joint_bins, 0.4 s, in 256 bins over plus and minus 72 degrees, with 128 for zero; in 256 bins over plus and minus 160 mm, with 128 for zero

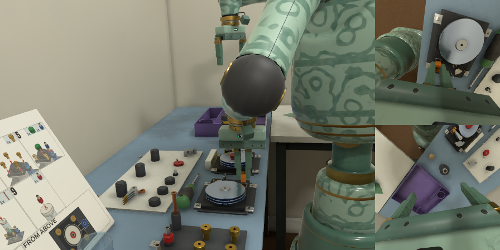R joints 104 28 -101 103 -111 97 -127, 434 -88 295, -1 3 -100, 15 99 2, 110. L joints -10 57 -40 136 60 -101 25, 186 260 44, 0 0 -100, 90 43 0, 11. Torso joints 418. Base. Camera -216 918 380, 64 -73 -25, -76 -64 -7

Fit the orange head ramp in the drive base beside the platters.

128 128 128 128 128 128 128 255 128 127 128 126 126 130 127 17 128 128 128 128
